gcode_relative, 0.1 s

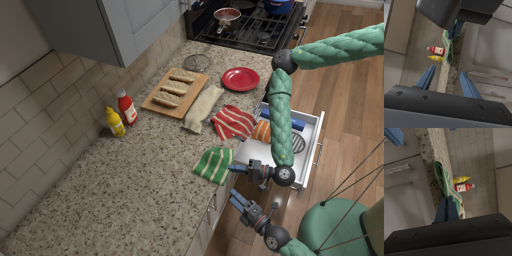R 748 -27 448, 98 -20 -9, 9 -2 100, 4. L 743 100 448, 69 -73 -5, -3 3 -100, 60. Base. Camera 796 518 1366, 11 -64 -76, -99 -7 -8

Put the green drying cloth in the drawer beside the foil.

T1 G91 G1 X-0.8 Y0.3 Z-0.2 A0.0 B0.0 C0.0 S2.4
T2 G91 G1 X0.2 Y-2.6 Z-0.8
